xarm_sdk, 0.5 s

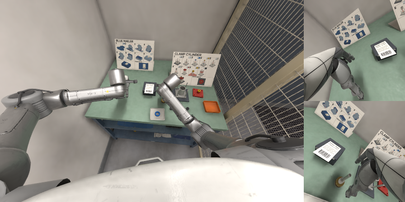R 634 -199 149, 1 2 -100, 97 -25 0, 65, tips 10 -5 134, 16 105 136, 7 47 80, -11 43 71. L 643 82 208, 0 0 -100, -100 0 0, 104, tips 9 10 133, 25 -112 135, 6 -113 135, -11 -113 131. Base. Camera 128 -11 755, 57 -9 -82, -16 -99 0
right.set_servo_cartesian([634.5, -199.0, 149.0, 179.9, -1.1, 75.3])
right.set_gripper_position(530)
right.move_thumb(9.5, -4.7, 134.1)
right.move_index(16.1, 105.2, 136.3)
right.move_middle(7.0, 47.2, 80.0)
right.move_ring(-10.6, 43.2, 71.2)
left.set_servo_cartesian([643.1, 82.4, 208.4, 179.9, 0.0, -90.0])
left.set_gripper_position(850)
left.move_thumb(8.8, 9.9, 133.1)
left.move_index(24.9, -112.5, 134.8)
left.move_middle(6.5, -112.5, 135.3)
left.move_ring(-11.4, -113.2, 131.3)
base.move(0.0, 0.0, 0.0)

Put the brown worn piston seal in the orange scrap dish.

right.set_servo_cartesian([625.8, -210.6, 120.8, 180.1, -13.7, 65.2])
right.set_gripper_position(356)
right.move_thumb(12.1, 9.1, 134.0)
right.move_index(16.2, 90.9, 135.4)
right.move_middle(7.0, 47.2, 79.8)
right.move_ring(-10.6, 42.6, 71.0)
left.set_servo_cartesian([642.9, 82.3, 208.6, 179.9, 0.0, -90.0])
